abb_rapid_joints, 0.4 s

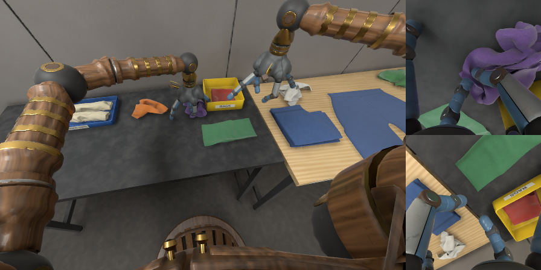R joints 68 101 -85 116 103 -89 43, 592 -353 205, 0 1 -100, 100 10 0, 40, tips 0 -30 179, 146 0 158, 0 30 179, -146 0 158. L joints 13 90 -101 81 -88 78 78, 720 -61 19, 0 0 -100, 98 18 0, 0, tips 0 8 180, 116 0 177, 0 -11 180, -118 1 176. Torso joints 263. Base. Head -10 54. Camera 109 -15 648, 58 -10 -81, -17 -99 0
T_ROB_R: MoveAbsJ [68.4,101.3,-84.6,115.9,102.6,-89.4,42.6], vmax, fine, tool0;
T_ROB_R: g_MoveTo 40.1;
T_ROB_R: Set_thumb [0.0,-29.7,178.6];
T_ROB_R: Set_index [145.7,0.1,157.7];
T_ROB_R: Set_middle [-0.3,30.0,178.8];
T_ROB_R: Set_ring [-145.6,-0.1,157.7];
T_ROB_L: MoveAbsJ [13.0,90.2,-101.4,81.2,-88.2,78.5,78.3], vmax, fine, tool0;
T_ROB_L: g_MoveTo 0.0;
T_ROB_L: Set_thumb [0.0,8.5,179.7];
T_ROB_L: Set_index [115.7,-0.1,177.0];
T_ROB_L: Set_middle [0.0,-10.7,179.6];
T_ROB_L: Set_ring [-117.7,0.5,176.0];
Set_torso [263.5];
Set_base [0.0,0.0,0.0];
Set_head [-9.9,54.0];

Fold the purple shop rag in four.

T_ROB_R: MoveAbsJ [69.0,100.8,-84.0,116.5,102.4,-89.2,40.4], vmax, fine, tool0;
T_ROB_R: g_MoveTo 30.9;
T_ROB_R: Set_thumb [0.0,-24.7,178.6];
T_ROB_R: Set_index [145.2,0.1,157.4];
T_ROB_R: Set_middle [-0.3,25.0,178.8];
T_ROB_R: Set_ring [-145.9,-0.1,157.4];
T_ROB_L: MoveAbsJ [12.9,90.5,-101.3,81.3,-87.9,78.8,78.3], vmax, fine, tool0;
T_ROB_L: Set_thumb [0.0,-5.8,171.5];
T_ROB_L: Set_index [115.3,-0.1,176.5];
T_ROB_L: Set_middle [0.0,9.5,167.2];
T_ROB_L: Set_ring [-115.7,-0.5,176.8];
Set_base [-0.1,0.1,0.0];
